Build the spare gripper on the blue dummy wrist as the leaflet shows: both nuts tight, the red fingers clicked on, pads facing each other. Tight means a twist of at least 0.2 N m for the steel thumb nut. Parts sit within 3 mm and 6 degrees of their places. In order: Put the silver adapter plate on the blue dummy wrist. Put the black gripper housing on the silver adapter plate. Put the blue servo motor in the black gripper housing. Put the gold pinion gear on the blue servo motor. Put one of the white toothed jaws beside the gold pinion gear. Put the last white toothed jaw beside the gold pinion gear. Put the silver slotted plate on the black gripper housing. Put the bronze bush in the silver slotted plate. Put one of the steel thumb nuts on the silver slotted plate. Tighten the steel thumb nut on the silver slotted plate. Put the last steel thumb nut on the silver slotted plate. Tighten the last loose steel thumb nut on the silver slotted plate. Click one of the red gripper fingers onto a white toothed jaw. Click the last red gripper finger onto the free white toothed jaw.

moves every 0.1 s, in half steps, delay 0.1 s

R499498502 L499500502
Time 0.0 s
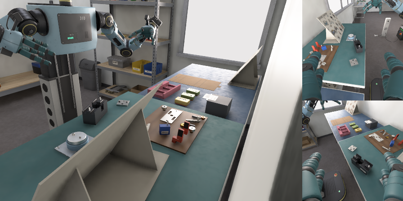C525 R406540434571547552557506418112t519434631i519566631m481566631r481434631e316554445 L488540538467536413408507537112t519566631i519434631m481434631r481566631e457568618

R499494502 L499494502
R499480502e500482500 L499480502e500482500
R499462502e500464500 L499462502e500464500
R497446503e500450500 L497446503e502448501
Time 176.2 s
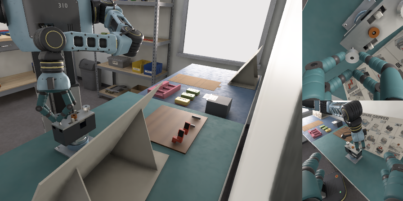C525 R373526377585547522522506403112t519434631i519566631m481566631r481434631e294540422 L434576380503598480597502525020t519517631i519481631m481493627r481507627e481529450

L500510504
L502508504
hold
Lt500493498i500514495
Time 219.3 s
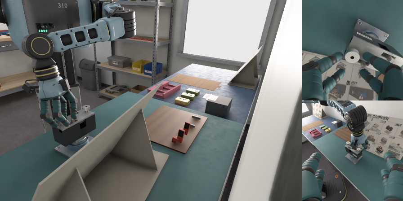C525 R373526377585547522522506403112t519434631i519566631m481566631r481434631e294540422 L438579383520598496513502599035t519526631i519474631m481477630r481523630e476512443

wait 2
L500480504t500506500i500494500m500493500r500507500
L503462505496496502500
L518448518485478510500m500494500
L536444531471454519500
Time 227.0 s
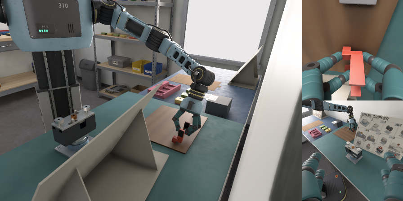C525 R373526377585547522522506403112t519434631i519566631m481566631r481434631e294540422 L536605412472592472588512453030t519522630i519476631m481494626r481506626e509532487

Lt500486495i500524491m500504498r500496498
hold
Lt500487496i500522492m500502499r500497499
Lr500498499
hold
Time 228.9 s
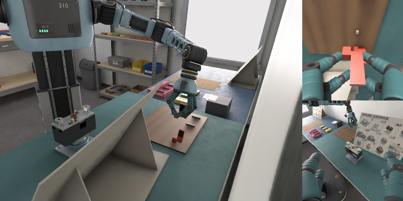C525 R373526377585547522522506403112t519434631i519566631m481566631r481434631e294540422 L528584413483594471589503454030t519522631i519476631m481493626r481507626e514524500

L358426510498502483500
L350440503499502489500
L346454496499504494500
L346464487e499502458
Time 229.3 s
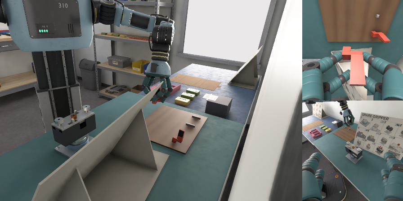C525 R373526377585547522522506403112t519434631i519566631m481566631r481434631e294540422 L504572415493595470589492454030t519522631i519476631m481493626r481507626e515520507

L345472476499504503500e497508439
L344478468498506505500e491512419
L348484459497506508500
L354492452495506509500
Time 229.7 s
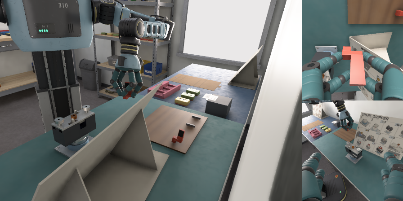C525 R373526377585547522522506403112t519434631i519566631m481566631r481434631e294539422 L478567410492595470588492452030t519522631i519476631m481493626r481507626e515521498

L364498447496506511500
L378504447496504511500
L397508450496504511500
L416512457495504509500
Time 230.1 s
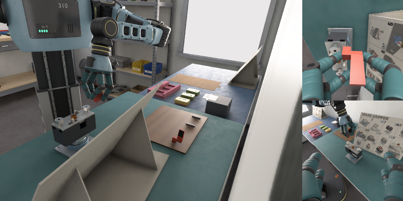C525 R373526377585547522522506403112t519434631i519566631m481566631r481434631e294540422 L454567401486594469586496450030t519522631i519476631m481493626r481507626e509525481

L439518467497504508500
L459522476
L479518488
L491510495
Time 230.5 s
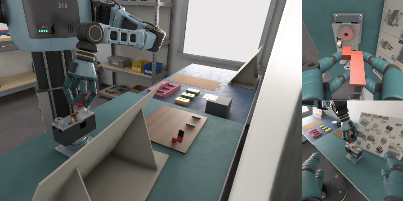C525 R373526377585547522522506403112t519434631i519566631m481566631r481434631e294540422 L444570395482593468586499448030t519522631i519476631m481493626r481507626e503528471

hold
L499500503498500501500
hold
hold
L488502512496502506500
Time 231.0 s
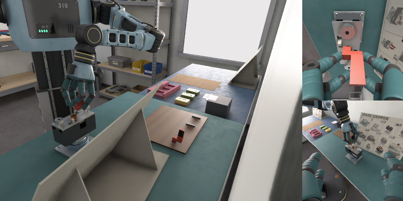C525 R373526377585547522522506403112t519434631i519566631m481566631r481434631e294540422 L443571394481593468586499448030t519522631i519476631m481493626r481507626e502529470

L478508520492504511500
L478512520492504511500
L487514515
L495514507
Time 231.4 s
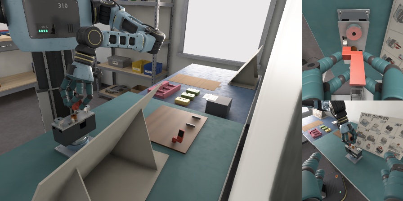C525 R373526377585547522522506403112t519434631i519566631m481566631r481434631e294540422 L440573396476590465585502447030t519522631i519476631m481493626r481507626e503531474

L498514505
L501512502
L502512504
L502514504
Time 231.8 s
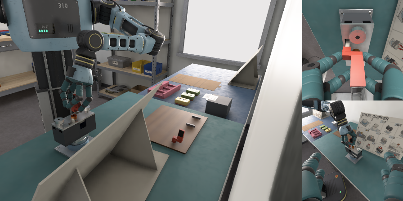C525 R373526377585547522522506403112t519434631i519566631m481566631r481434631e294540422 L439574397475590464584502447030t518522631i519476631m481493626r481507626e503532474

L502518504
L502520504i500523491r500497498
L501514502500500500500
hold
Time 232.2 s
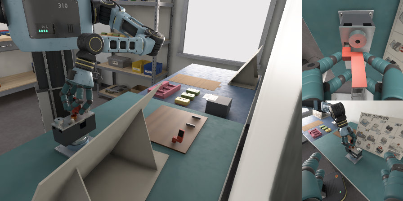C525 R373526377585547522522506403112t519434631i519566631m481566631r481434631e294540422 L439577397475590465584502446030t518523631i519476631m481493626r481507626e502533474

Lt500486496i500524491m500504498r500496498
hold
hold
L501504502
L501506502
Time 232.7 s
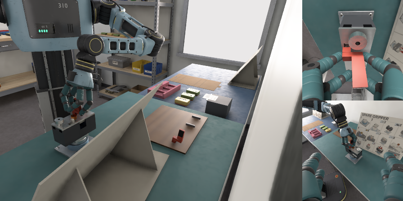C525 R373526377585547522522506403112t519434631i519566631m481566631r481434631e294540422 L439578397476590465584502446030t518523631i519477631m481494626r481506626e502533474

hold
hold
L499506503498500496500t500478492i500533484m500513492r500486492
L499506503496500496500t500473489i500540478m500520487r500479487
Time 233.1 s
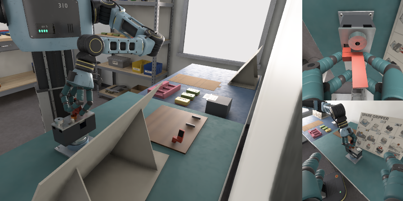C525 R373526377585547522522506403112t519434631i519566631m481566631r481434631e294540422 L439578397476590465584502446030t518523631i519477631m481494626r481506626e502533474

L499506503495500494500t500472488i500541477m500520487
L499508503495500494500m500520487r500480487
hold
L499510503
